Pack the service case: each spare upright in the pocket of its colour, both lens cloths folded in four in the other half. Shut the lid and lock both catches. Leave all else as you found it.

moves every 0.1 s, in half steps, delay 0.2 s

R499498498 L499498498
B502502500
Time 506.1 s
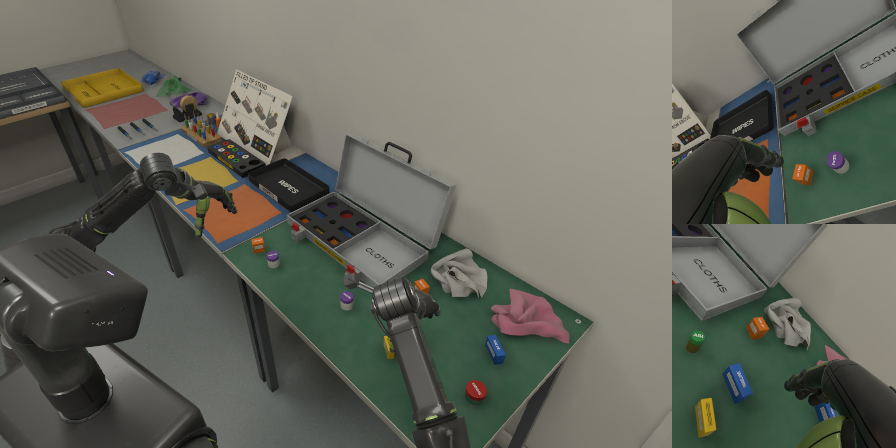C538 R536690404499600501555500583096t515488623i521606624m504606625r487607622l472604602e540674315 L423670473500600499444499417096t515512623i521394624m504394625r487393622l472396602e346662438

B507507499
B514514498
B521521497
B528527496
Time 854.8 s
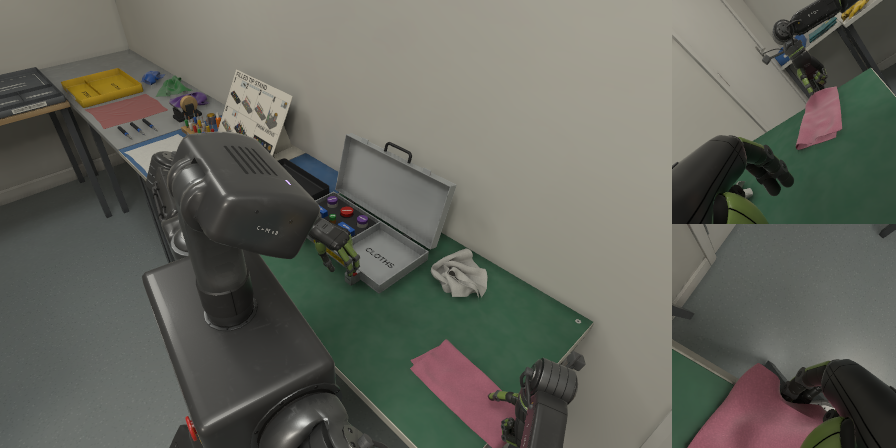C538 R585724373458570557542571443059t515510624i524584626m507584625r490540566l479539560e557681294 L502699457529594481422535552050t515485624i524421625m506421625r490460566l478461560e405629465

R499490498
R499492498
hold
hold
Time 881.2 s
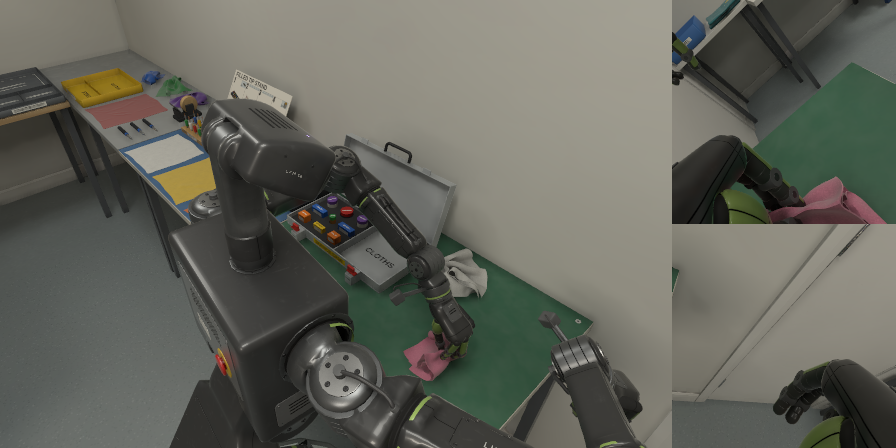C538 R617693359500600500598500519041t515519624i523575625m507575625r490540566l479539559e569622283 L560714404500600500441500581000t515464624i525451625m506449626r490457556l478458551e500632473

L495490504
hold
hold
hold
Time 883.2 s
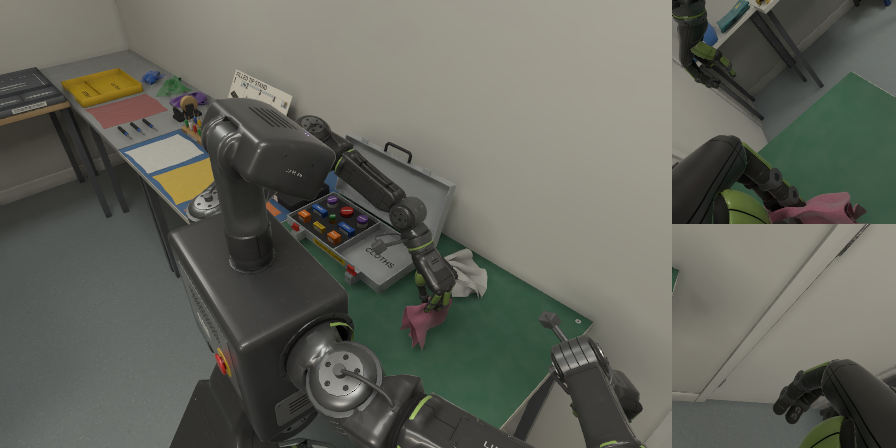C538 R617693359500600500598500519041t515519624i523575625m507575625r490540566l479539559e569621284 L551693422500600501440499580000t515464624i525451625m506449626r490457556l478458551e483619486

L481486574503498503500e456498521
L481488574503496503500e457498518
L481486574503496503500e461498515
L479486574503498503500
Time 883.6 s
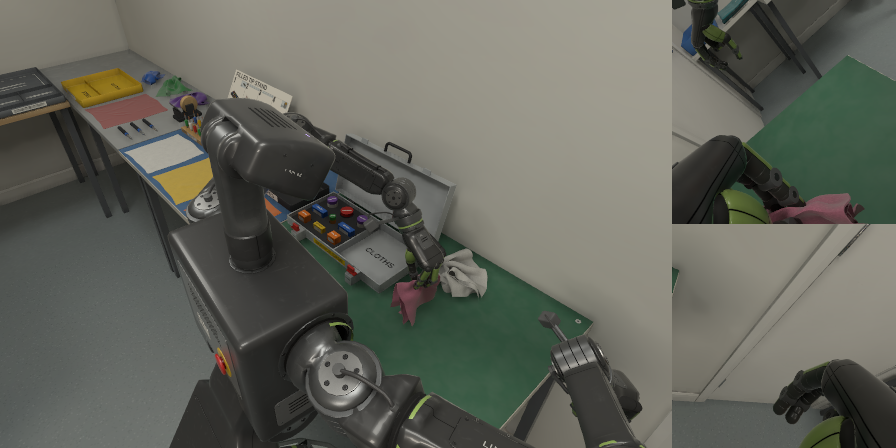C538 R617693359500600500598500519041t515519624i523575625m507575625r490540566l479539559e569622283 L547691438498600503439496579000t515464624i525451625m506449626r490457556l478458551e473620492

L479488574505498503500
L481490574
L480490572503498503500
L479494572503496503500e469498507
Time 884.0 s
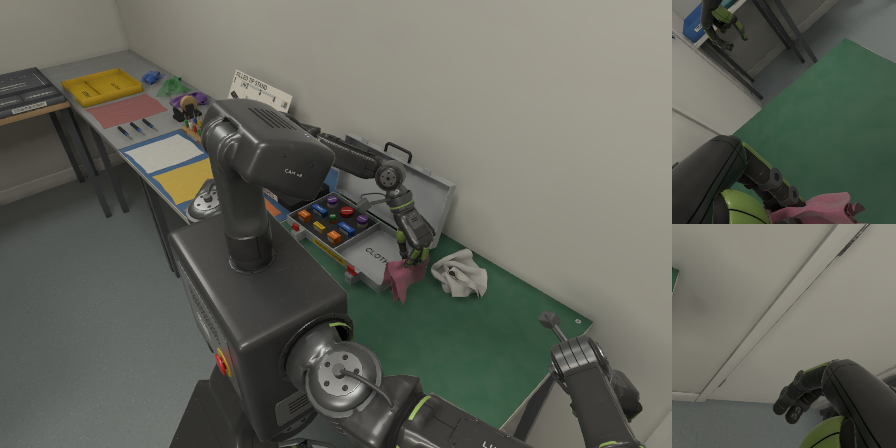C538 R617693359500600500598500519041t515519624i523575625m507575625r490540566l479539559e569622283 L544688454496600506437493577000t515464624i525451625m506449626r490457556l478458551e464620495

L479498572503496503500
L477500573505498503500
L477500573505498503500
L477502573503496503500
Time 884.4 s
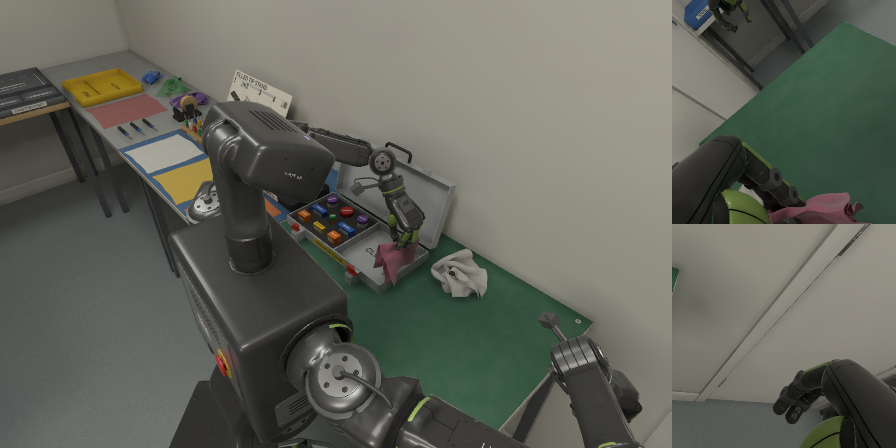C538 R617693359500600500598500519041t515519624i523575625m507575625r490540566l479539559e569622283 L540688468494600507436491576000t515464624i525451625m506449626r490457556l478458551e457621497

L477502573502496501500e482500503
L477504573502498501500
L479502572505498503500
L478504570503496503500
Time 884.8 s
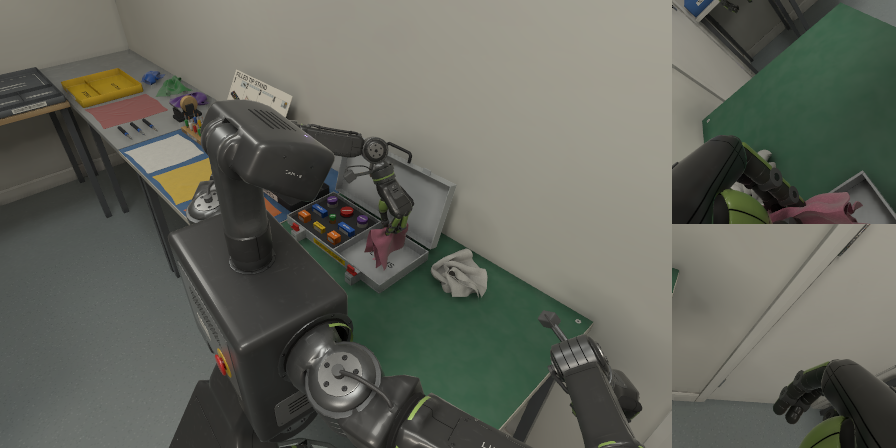C538 R617693359500600500598500519041t515519624i523575625m507575625r490540566l479539559e569622283 L535688486492599509434488574000t515464624i525451625m506449626r490457556l478458551e451622498

L479500572503496503500
L478502564503498503500
L483500552504498501500
L488500539
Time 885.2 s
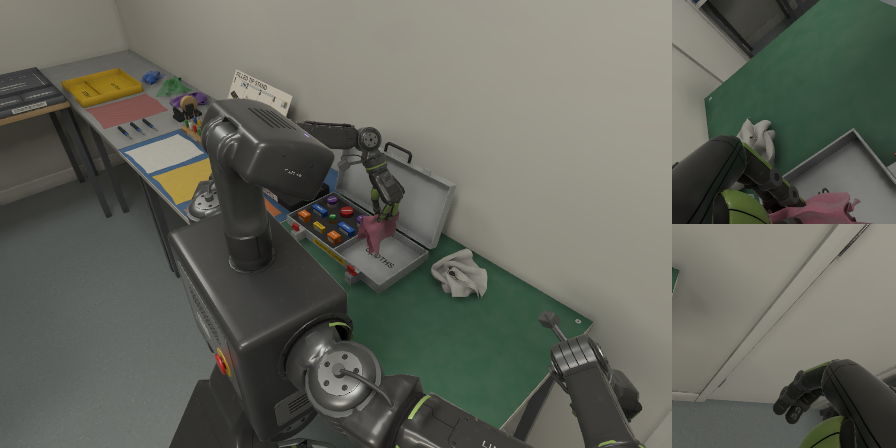C538 R617693359500600500598500519041t515519624i523575625m507575625r490540566l479539559e569622283 L530689502490599511433485573000t515464624i525451625m506449626r490457556l478458551e450624498

L489500528502498501500e508496500
L494498514
hold
hold
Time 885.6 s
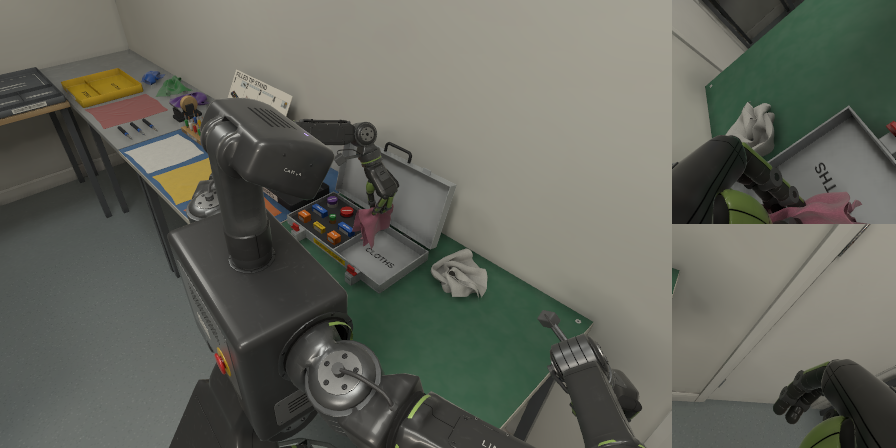C538 R617693359500600500598500519041t515519624i523575625m507575625r490540566l479539559e569622283 L528690510489599512432483571000t515464624i525451625m506449626r490457556l478458551e450624498

hold
L498498499
hold
hold
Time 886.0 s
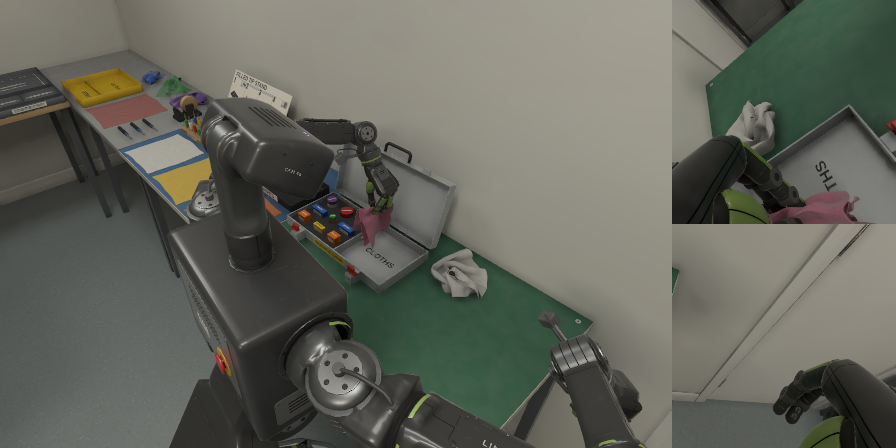C538 R617693359500600500598500519041t515519624i523575625m507575625r490540566l479539559e569621283 L528690510489599513432483571000t515464624i525451625m506449626r490457556l478458551e450624498

hold
hold
hold
hold
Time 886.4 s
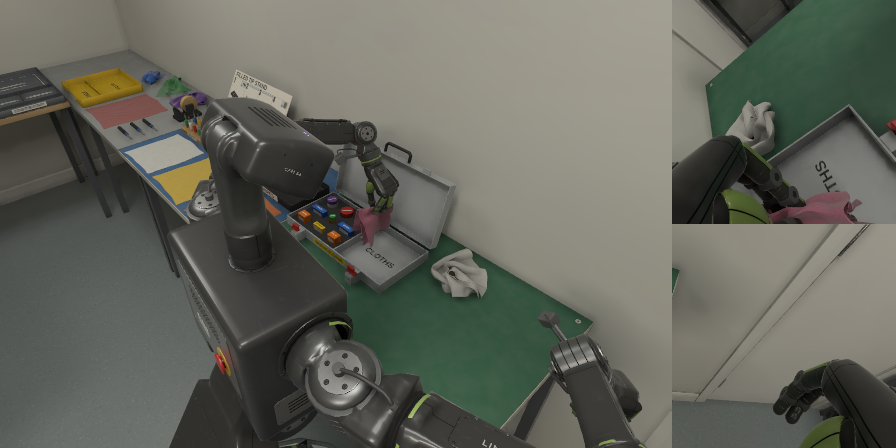C538 R617693359500600500598500519041t515519624i523575625m507575625r490540566l479539559e569621283 L528690510489599513432483571000t515464624i525451625m506449626r490457556l478458551e450624498

hold
hold
hold
hold
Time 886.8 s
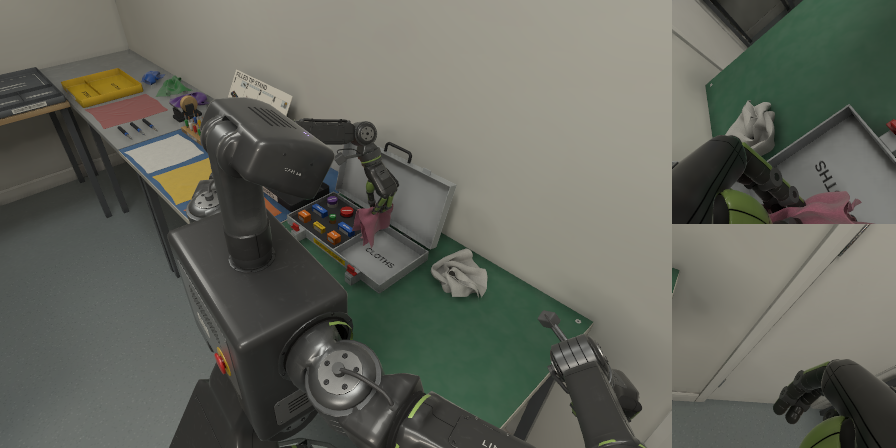C538 R617693359500600500598500519041t515519624i523575625m507575625r490540566l479539559e569621283 L528690510489599513432483571000t515464624i525451625m506449626r490457556l478458551e450624498

hold
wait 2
L498502501502500501500
L497506503503500503500
L495512504506500507500
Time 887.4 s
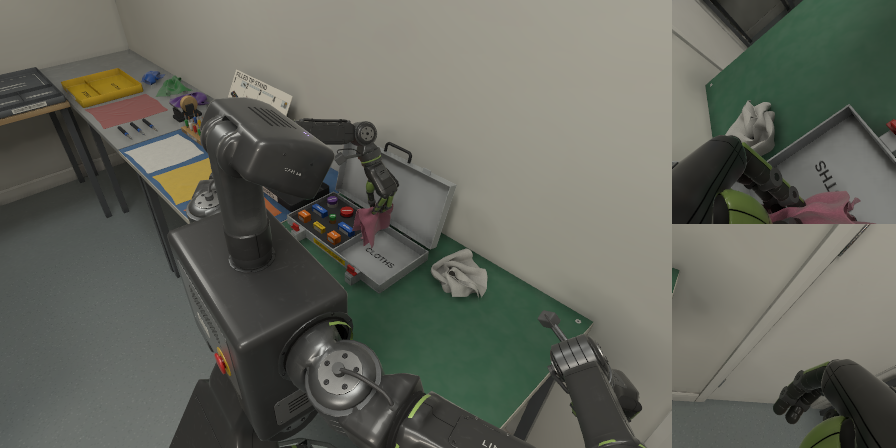C538 R617693359500600500598500519041t515519624i523575625m507575625r490540566l479539559e569621283 L528690510489599513432483571000t515464624i525451625m506449626r490457556l478458551e450624498

L493514506508500508500
L491516507508500508500
L491516507509500510500
L491518507511500509500
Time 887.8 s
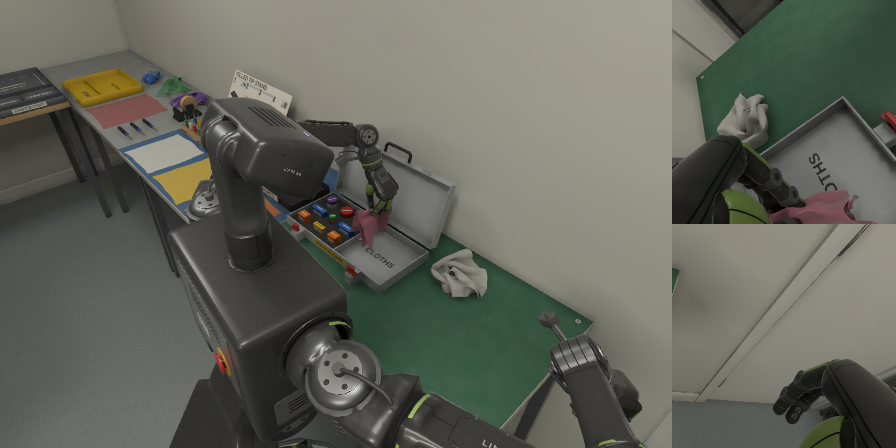C538 R617693359500600500598500519041t515519624i523575625m507575625r490540566l479539559e569621283 L527692511484597517433477571000t515464624i525451625m506449626r490457556l478458551e451624498

L493520506511500509500
L495524504511500509500
L496530501509500510500
L499532498508500508500
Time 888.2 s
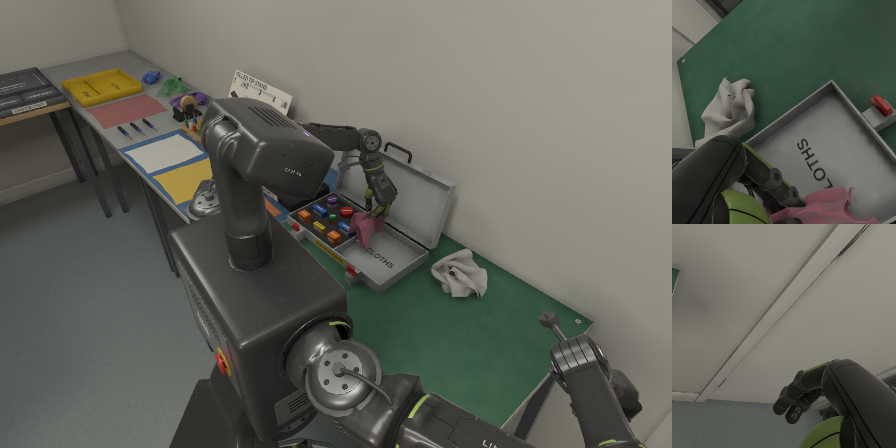C538 R617693359500600500598500519041t515519624i523575625m507575625r490540566l479539559e569621283 L525697513478595524435468569000t515464624i525451625m506449626r490457556l478458551e454624498

L502534493508500506500
L507532488507500504500e525506493
L508528485e524506496
L512522484
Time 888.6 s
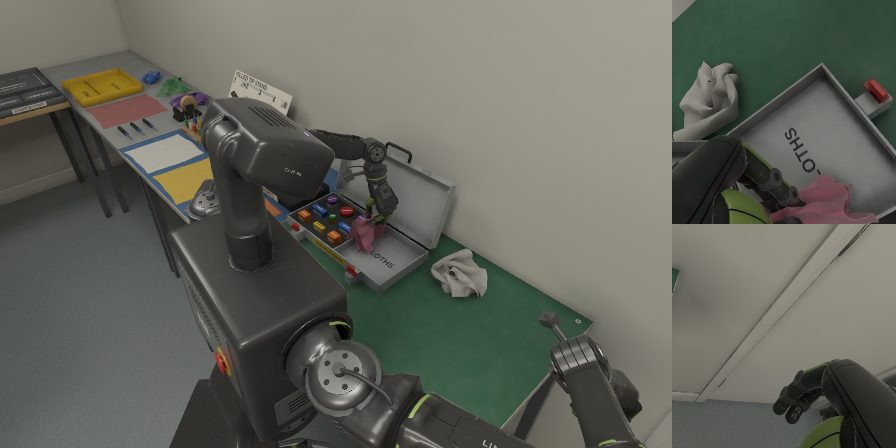C538 R617693359500600500598500519041t515519624i523575625m507575625r490540566l479539559e569621283 L525703513472592529437460567000t515464624i525451625m506449626r490457556l478458551e457626497

L510518485
L508512490
L504508493
L501504496
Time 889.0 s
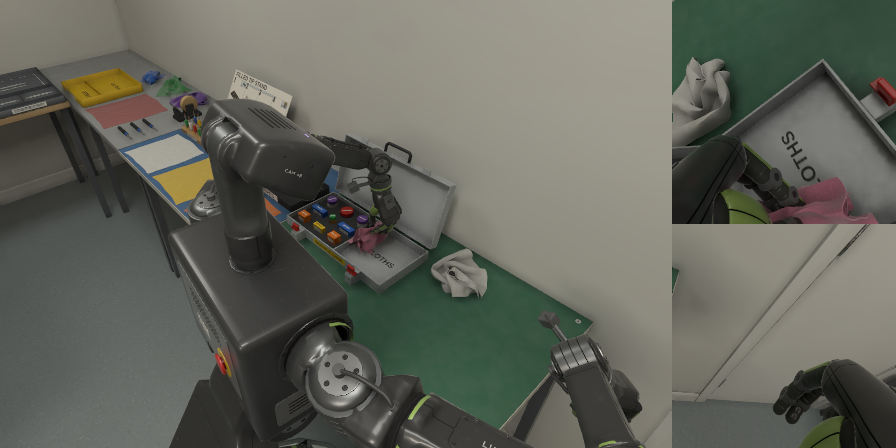C538 R617693359500600500598500519041t515519624i523575625m507575625r490540566l479539559e569622283 L528709510471590531438457566000t515464624i525451625m506449626r490457556l478458551e461628496

hold
hold
hold
hold
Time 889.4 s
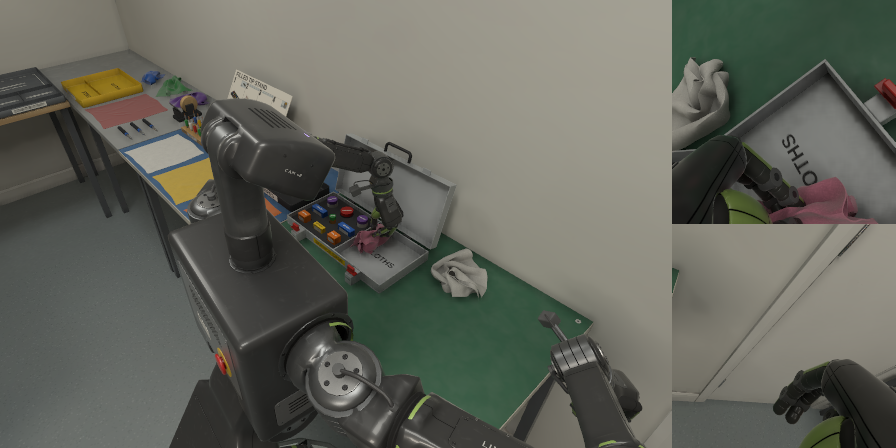C538 R617693359500600500598500519041t515519624i523575625m507575625r490540566l479539559e569622283 L529711509471591531438457566000t515464624i525451625m506449626r490457556l478458551e462628496

L503502495
L508506490
L514510482
L517512479498500501500
L518514476
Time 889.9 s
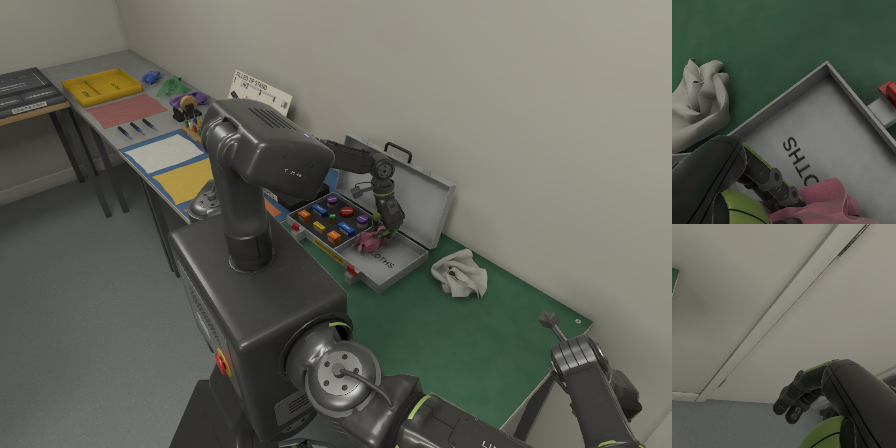C538 R617693359500600500598500519041t515519624i523575625m507575625r490540566l479539559e569622283 L530712508471591531438458566000t515464624i525451625m506449626r490457556l478458551e463629496

L518514476
L518516476499502498500
L517518479
L517520481497500497500
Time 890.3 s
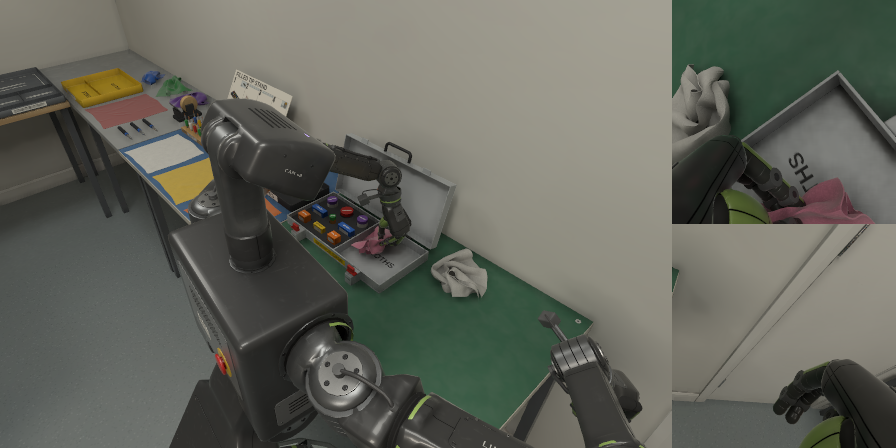C538 R617693359500600500598500519041t515519624i523575625m507575625r490540566l479539559e569622283 L535715503471591530438458566000t515464624i525451625m506449626r490457556l478458551e467631494

L516522481496500495500e521514492
L512522484496500495500
L511516489497500497500
L508512490
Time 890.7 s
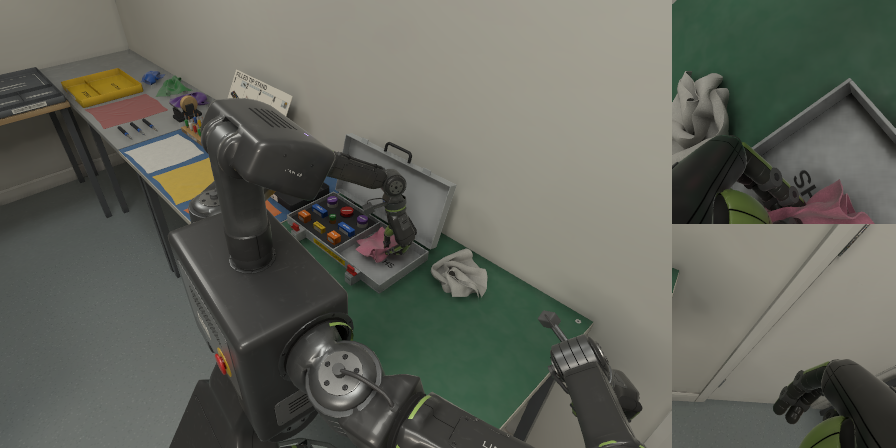C538 R617693359500600500598500519041t515519624i523575625m507575625r490540566l479539559e569622283 L539720498473592528437461567000t515464624i525451625m506449626r490457556l478458551e471634493

L506508490499500498500
hold
L498500499499500498500
hold
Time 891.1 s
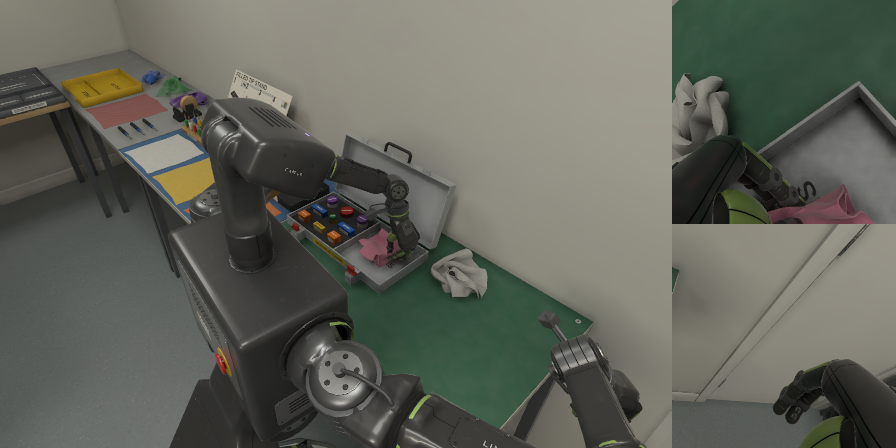C538 R617693359500600500598500519041t515519624i523575625m507575625r490540566l479539559e569622283 L541723496474593527437462568000t515464624i525451625m506449626r490457556l478458551e473636492

L498498501
hold
hold
hold
Lt502478491i496507497m499507494r500501502l500501501
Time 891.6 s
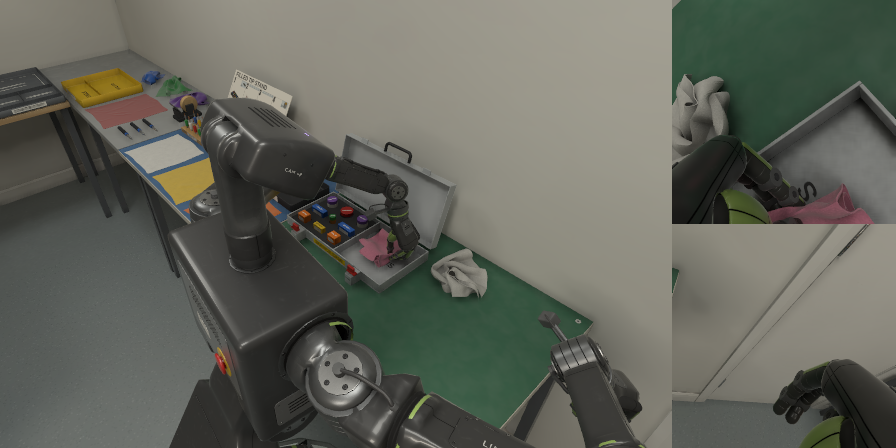C538 R617693359500600500598500519041t515519624i523575625m507575625r490540566l479539559e569622283 L541723496475593527436463568000t515464624i525451625m506449626r490457556l478458551e473636492

L498496499498500499500t500499498i499491500m500491498r500501504l501503503
L499496498t500514500i500480500m500482500r500502508l501502507
Lt500518500i500479500m501482500
L499496498499500498500t500515501i500485500m500487501r500501505l500500504
Lt500505500i499495499m500495500
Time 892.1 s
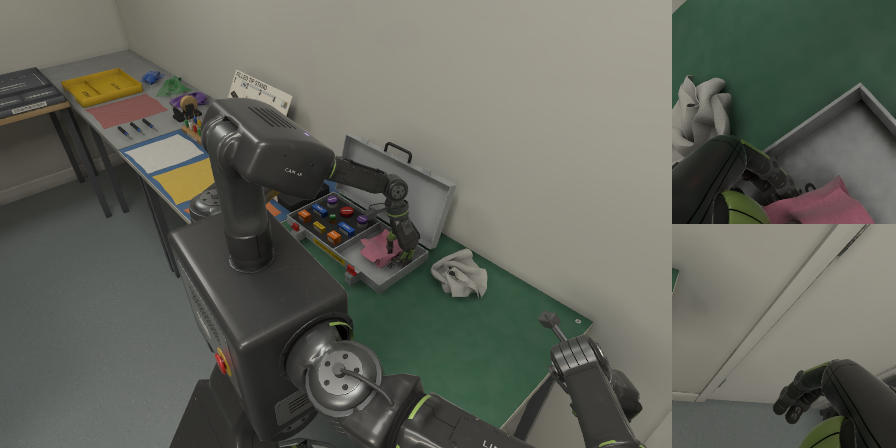C538 R617693359500600500598500519041t515519624i523575625m507575625r490540566l479539559e569622283 L541723496475593526436464568019t515470624i524437626m506436625r490459562l479461557e473636492

L498496499l500500501
L498498499498500499500r500500501
L499498498
hold
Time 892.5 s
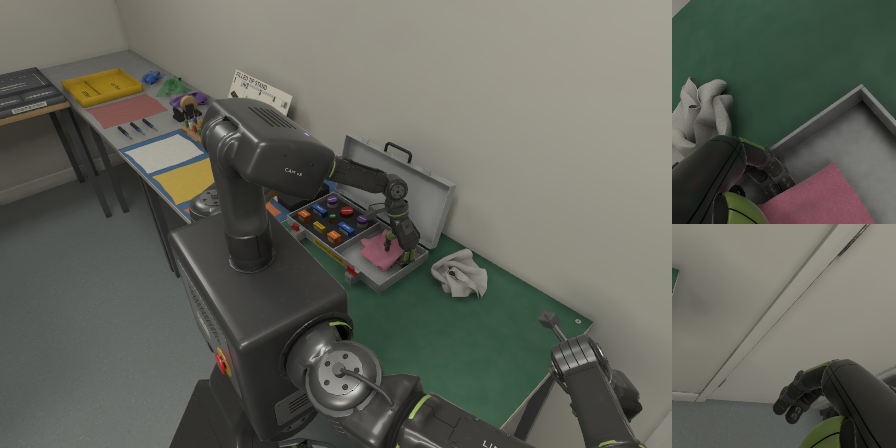C538 R617693359500600500598500519041t515519624i523575625m507575625r490540566l479539559e569622283 L541723496476594526436465568036t515479624i523428625m506428625r490460566l478461559e472636492

hold
Li500500501
Lm500499501
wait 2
Lm500499500
hold
L498496499
L498492499499500498500
L498488499
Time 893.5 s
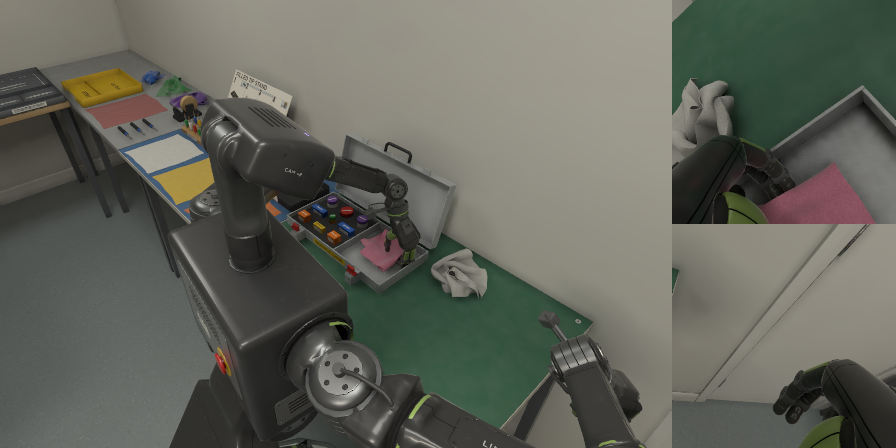C538 R617693359500600500598500519041t515519624i523575625m507575625r490540566l479539559e569622283 L541723496476594525436466569036t515479624i523428626m506428626r490460566l478461559e472637492

L498486499499498498500
L498486499498500499500
L498486501497500497500m500501500
L498486501
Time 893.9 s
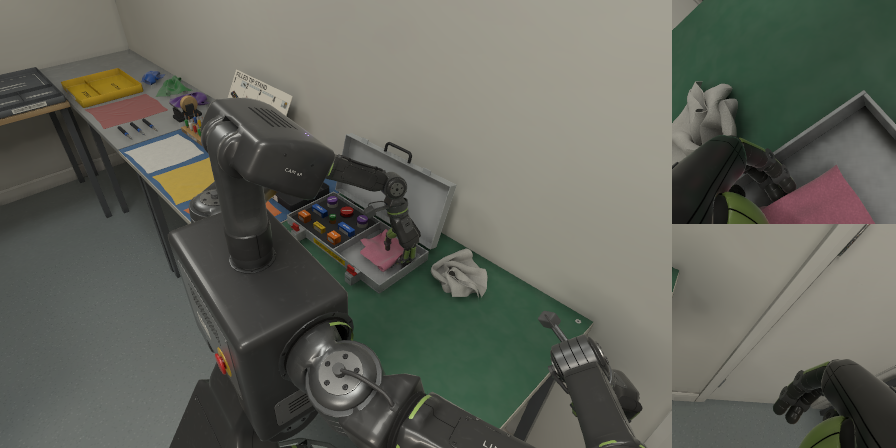C538 R617693359500600500598500519041t515519624i523575625m507575625r490540566l479539559e569622283 L541721495477594524435467568036t515479624i523428626m506427626r490460566l478461559e471636492

L498486499
L499486498498500499500
L499486498497500497500
L498488499
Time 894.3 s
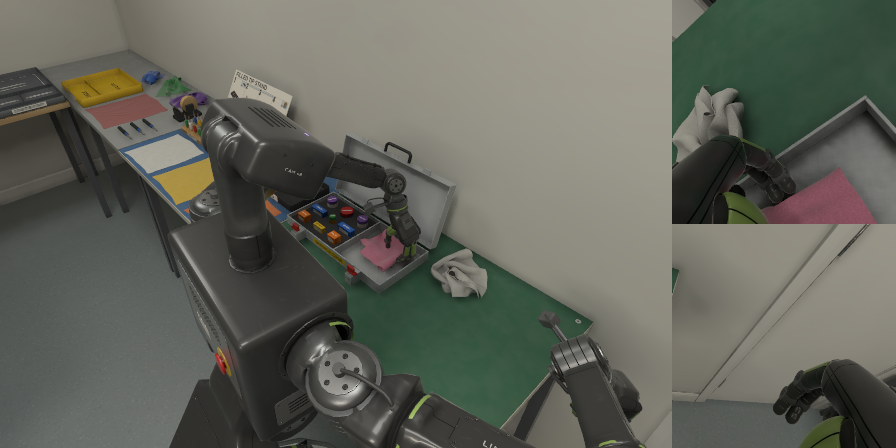C538 R617693359500600500598500519041t515519624i523575625m507575625r490540566l479539559e569622283 L542718495479595523435469569036t515479624i523428626m506428626r490460566l478461559e470635493

L498486499498500499500
L498486499498500499500
L498488499
L498490499499500498500
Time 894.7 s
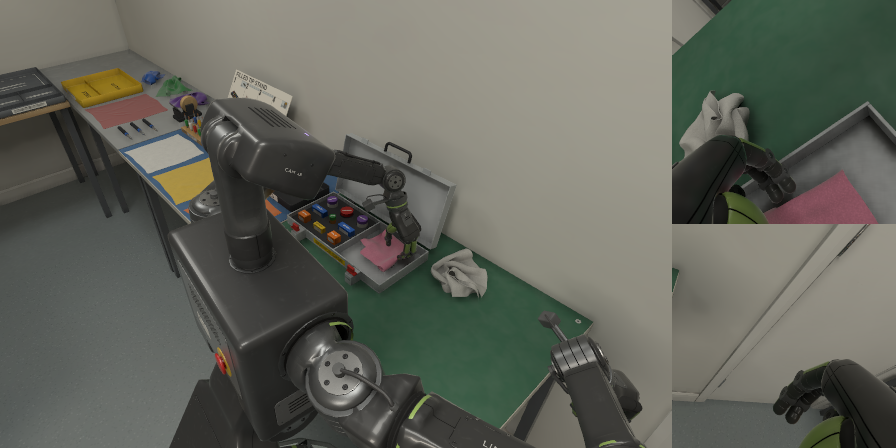C538 R617693359500600500598500519041t515519624i523575625m507575625r490540566l479539559e569622283 L542716495480596521434471570036t515479624i523428626m506428626r490460566l478461559e469634493

hold
L498496499499500498500
hold
hold
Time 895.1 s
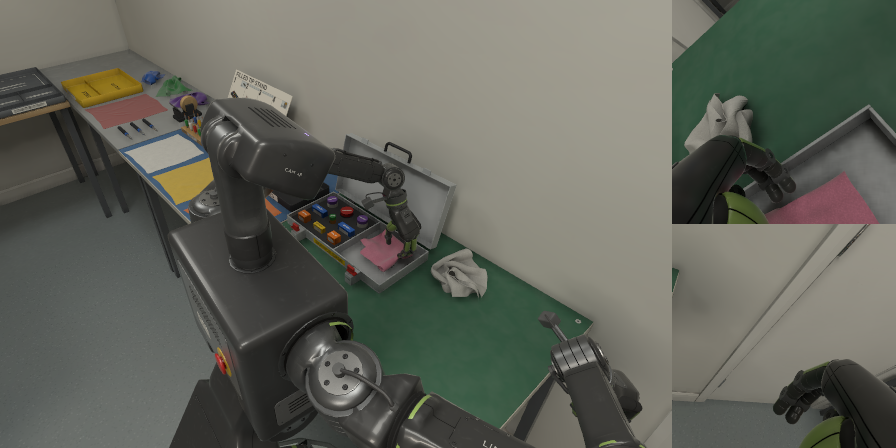C538 R617693359500600500598500519041t515519624i523575625m507575625r490540566l479539559e569622283 L542714495481596521434472570036t515479624i523428626m506428626r490460566l478461559e468633494

R493498519502496499500t500503500i500497500m500497500 L496494501498500499500
R488500539501494498500t500506499i500498500r500500499 L495488504497500497500
R481500559501492496500t500502500i500498500 L493482506495500495500
R479498574500492494500t500506499i500498500m500497499 L491480507495500495500e491494505
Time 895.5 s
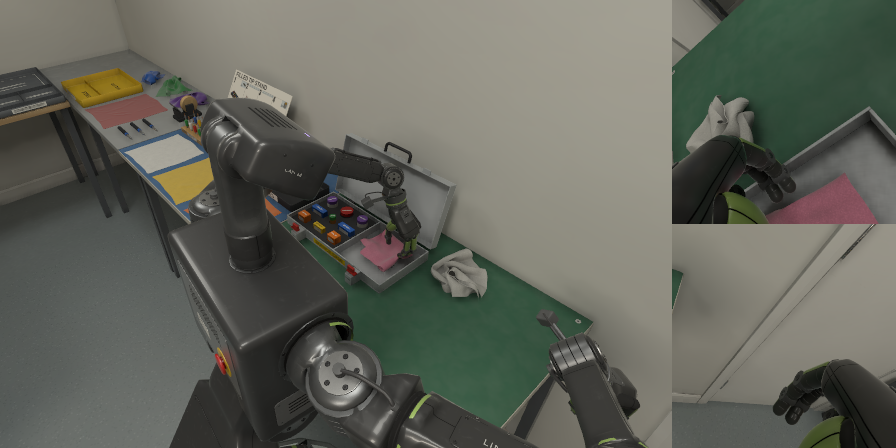C538 R616693360500600500598500520039t515520624i523574625m507574625r490540566l479539559e569621284 L542714495482596520434473570036t515479624i523428626m506428626r490460566l478461559e467633494

R475500584502490493500t500498500i500501500m499500500 L490480507495500495500e485492504
R474500586502488493500i501500500m500501500r500500501 L488478508494500493500e481492505
R476500586502488493500t500497501 L484480509492500494500
R476500587502488493500 L484484509492500494500
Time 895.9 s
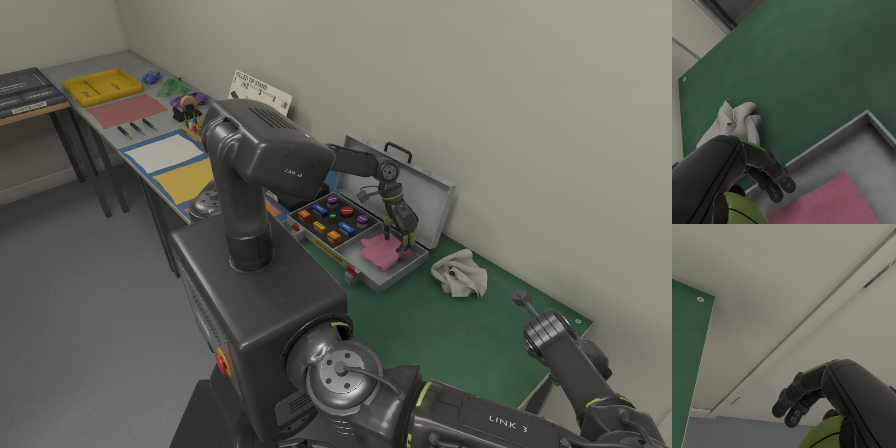C538 R612694378504600502596496528033t515524624i523572625m506571625r490540566l479539559e576621295 L540710496486598516433479571036t515479624i523428626m506428626r490460566l478461559e464632495

R475502588503488495500 L479490508495498495500
R475500588503490495500 L477490508497498497500
R474500586502490493500e513498586 L475490509497498497500
R476502586502488493500 L475492509495498495500
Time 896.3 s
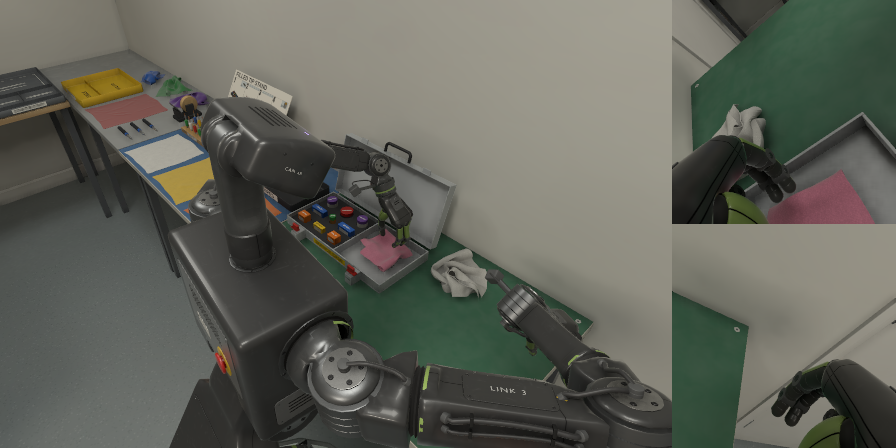C538 R607695397508600504593491536036t515522625i524572625m507572625r490540566l479539559e581620311 L537707498489599511431485571036t515479624i523428626m506428626r490460566l478461559e459632497

R476502586502488493500 L474494509
R474504586503490495500 L472496510497500497500
R473510584505490495500 L473496507497498497500
R473514582504490493500 L473494507495498497500
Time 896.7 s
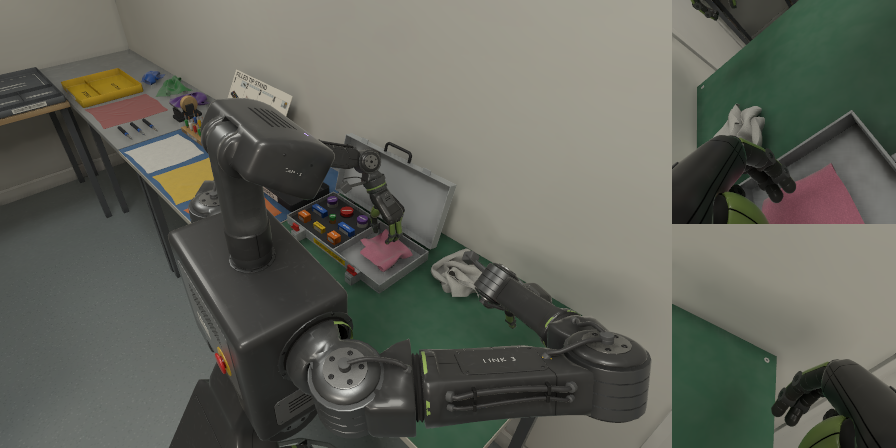C538 R602695414511599505590487542036t515522625i524572625m507572625r490540566l479539559e583621329 L533706500492599508430488571036t515479624i523428626m506428626r490460566l478461559e452632498

R473516582504490493500 L474494509495498495500
R473516582505490495500 L474496509
R473518582505492495500 L473496507497498497500
R473518582505492495500 L473494507496498495500
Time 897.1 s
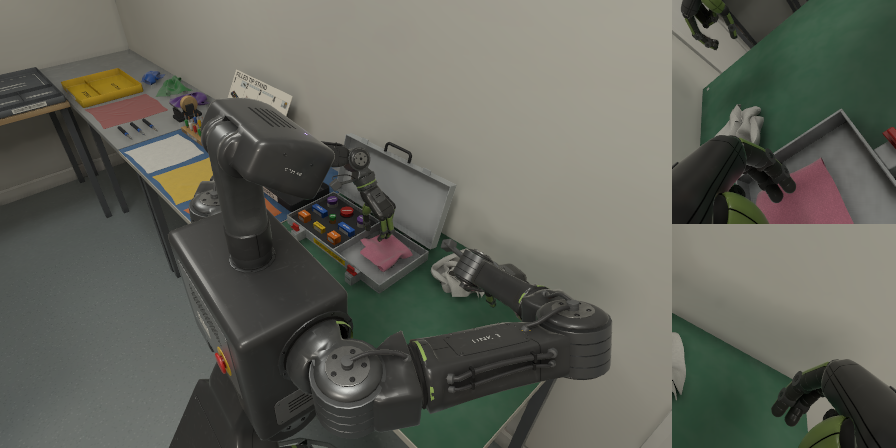C538 R596699435515598509585482549036t515522625i524572625m507572625r490540566l479539559e582625345 L526706503495600505429493570036t515479624i523428626m506428626r490460566l478461559e446633498

R472518580505490495500 L473494507496498495500
R472516578505490495500 L474496509497498497500
R478514570502492493500 L477496506498500499500
R481512559503494495500 L481496505498500499500
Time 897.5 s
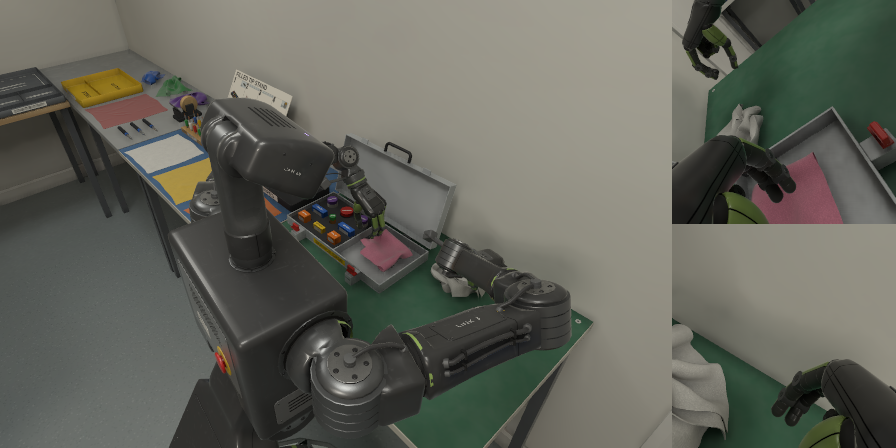C538 R589703453518598513581478554036t515522625i524572625m507572625r490540566l479539559e576631361 L521705505498600502428497569036t515479624i523428626m506428626r490460566l478461559e440633498

R485508544503496497500 L486496502498498499500e496496501
R489506528503496497500 L490496501498498499500
R494502514 L496494499499500498500
hold
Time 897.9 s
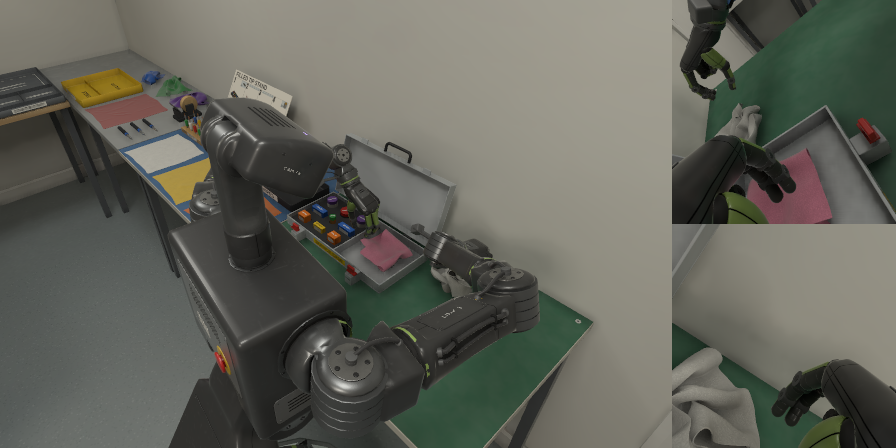C538 R586706465520597515578475557036t515522625i524572625m507572625r490540566l479539559e570635372 L517705506500600500427500569036t515479624i523428626m506428626r490460566l478461559e436633498

hold
L499498496
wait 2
R500496494
R502496493 L500496494
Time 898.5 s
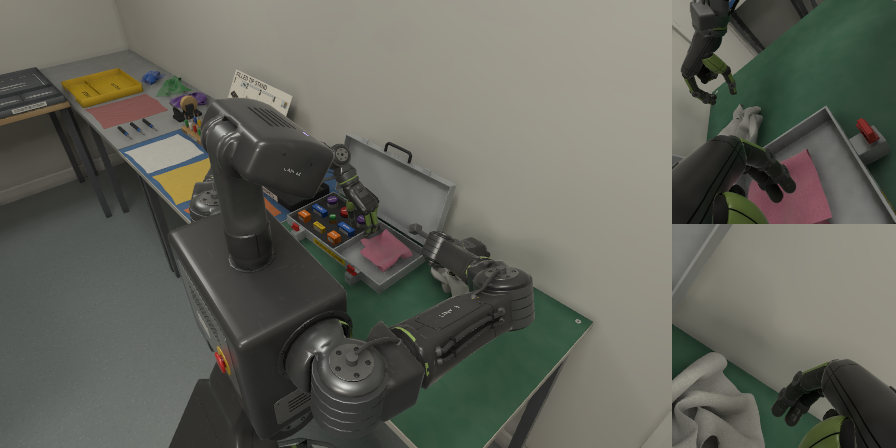C538 R585707467521597516578474557036t515522625i524572625m507572625r490540566l479539559e569636374 L517705507500600500427500569036t515479624i523428626m506428626r490460566l478461559e436633498

R502498493
hold
hold
L499498498
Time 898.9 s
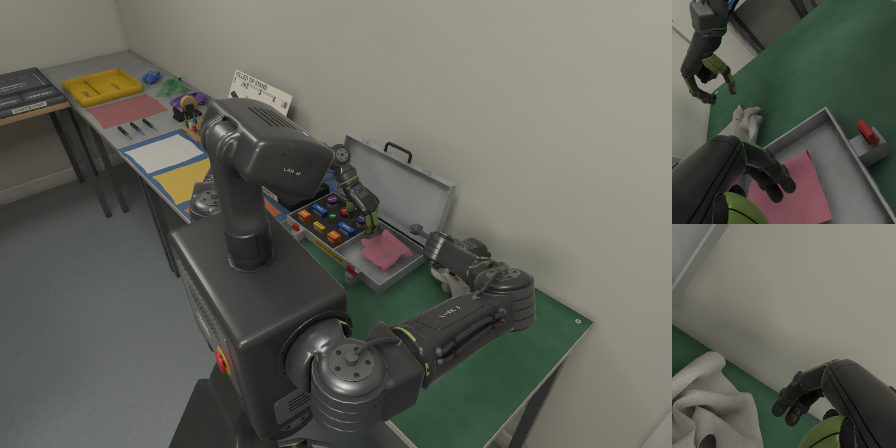C538 R586706466521597516578474557036t515522625i524572625m507572625r490540566l479539559e569636373 L517705506500600500427500569036t515479624i523428626m506428626r490460566l478461559e435633498

L497498497
L494498493505498495500
L487498489508496490500
L479498485510494485500
L475500484513492480500
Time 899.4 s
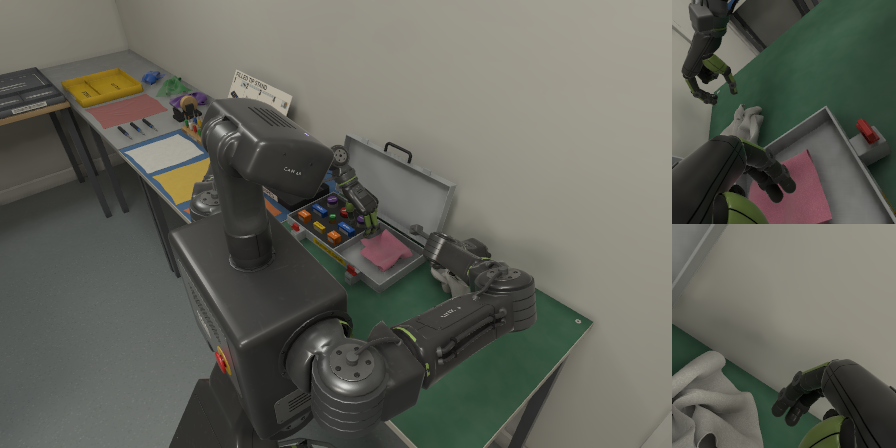C538 R586707466521597516578474557036t515522625i524572625m507572625r490540566l479539559e569636373 L516705506503600502427501568036t515479624i523428626m506428626r490460566l478461559e434633498

L474500482516492477500
L474500482516492477500
L474500480514490477500
L474500480514490477500
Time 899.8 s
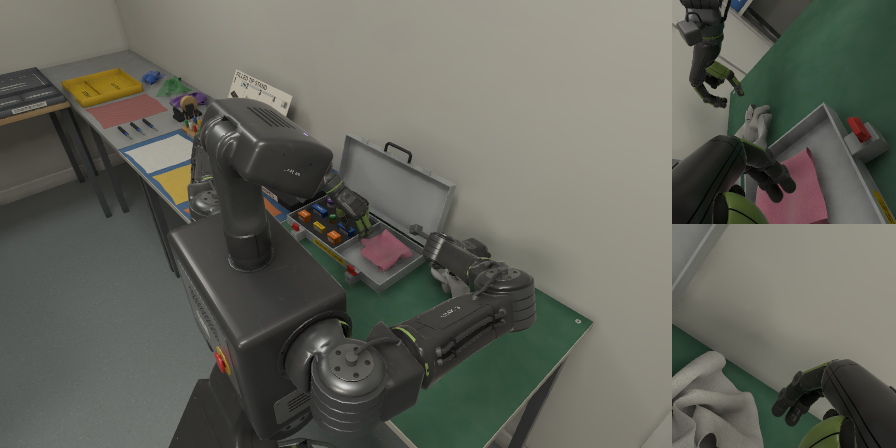C538 R585707466521597516578474557036t515522625i524572625m507572625r490540566l479539559e569636373 L512705503517598513424505564036t515479624i523428626m506428626r490460566l478461559e421632495

L474502480516492477500
L474502480516492477500
L474500480516492477500
L476500482515492479500
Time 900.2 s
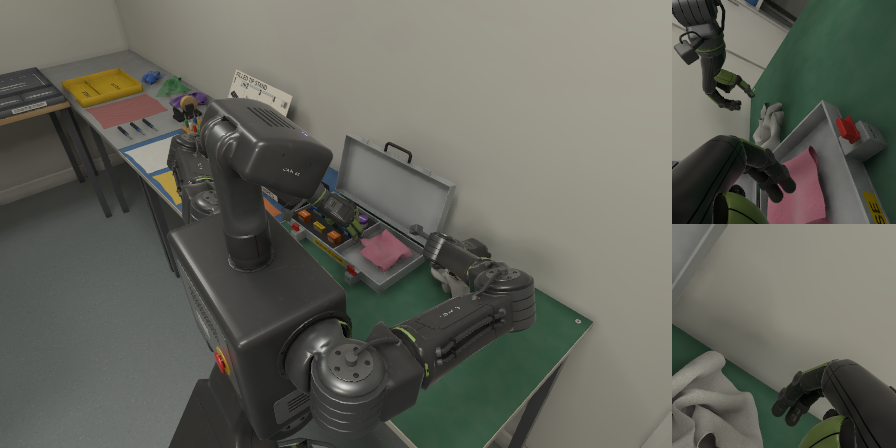C538 R586707466521597516578474557036t515522625i524572625m507572625r490540566l479539559e569636373 L507706500532591525421511560036t515479624i523428626m506428626r490460566l478461559e408631491

L481500484512492482500
L484500486510494485500
L487498491508496490500
L492498494507498494500
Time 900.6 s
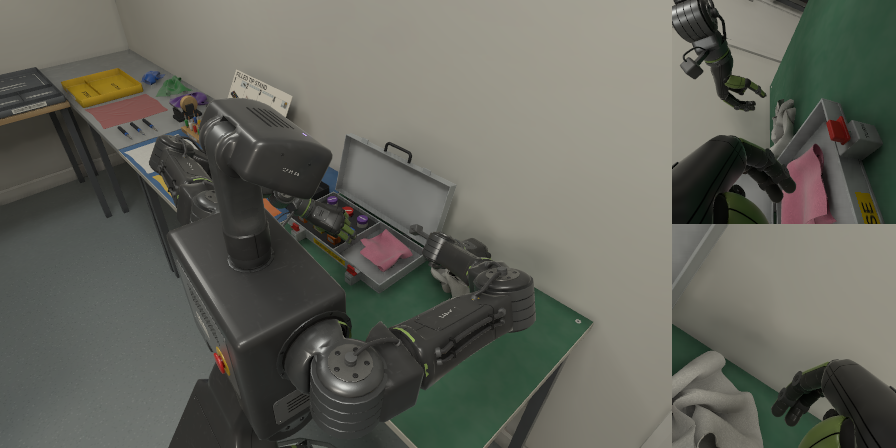C538 R586707466521597516578474557036t515522625i524572625m507572625r490540566l479539559e569636373 L503706498543583536419517556036t515479624i523428626m506428626r490460566l478461559e400630486

L497498490505498495500
hold
L499498496501500496500
R499496498
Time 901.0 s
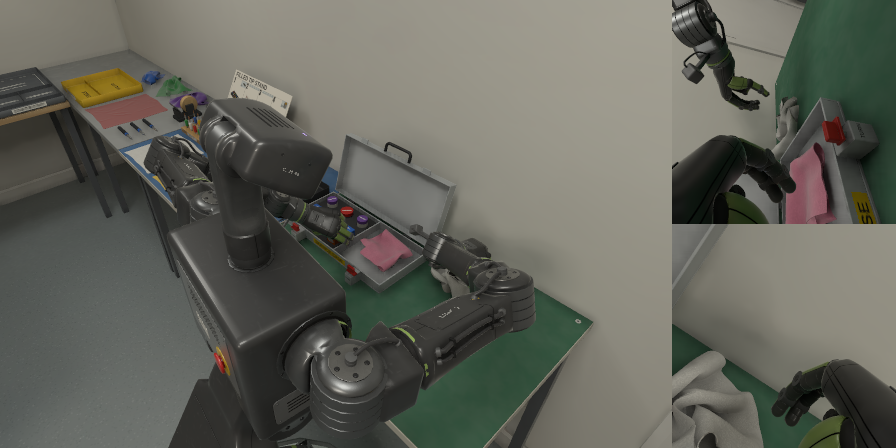C538 R586707466521597516578474557036t515522625i524572625m507572625r490540566l479539559e569636373 L501706496545580541418518555036t515479624i523428626m506428626r490460566l478461559e398629485

L499496498
hold
hold
L510494499497504503500
